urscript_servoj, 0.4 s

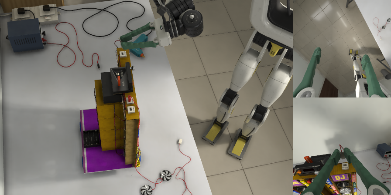R joints 60 37 -36 108 -41 -111 -78, 643 -457 573, 63 -72 -28, -75 -66 0, 12. L joints 141 2 146 35 -69 115 88, 567 477 788, 4 0 -100, 0 -100 0, 124. Torso joints 590. Camera 1373 30 1580, -48 -25 -84, -53 85 5
servoj([1.0514, 0.6453, -0.6208, 1.8857, -0.7217, -1.9408, -1.3661]) # right
rq_move(230) # right
servoj([2.4555, 0.0351, 2.5549, 0.6194, -1.2113, 2.0150, 1.5370]) # left
rq_move(0) # left
set_torso([0.590])

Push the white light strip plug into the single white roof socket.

servoj([1.0354, 0.6592, -0.6565, 1.8857, -0.7239, -1.9329, -1.3147]) # right
rq_move(255) # right
